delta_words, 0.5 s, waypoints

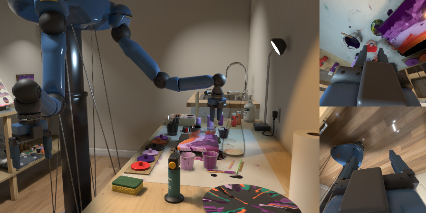R -413 294 791, 0 100 0, -58 0 -81, 94. L 315 294 1420, -2 98 17, -94 4 -35, 34. Base. Camera 426, 0 15 99, 100 1 0

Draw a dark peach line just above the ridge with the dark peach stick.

R right 0 L right 2 down 23 away 3 tipaway 0 close 12 B500500500
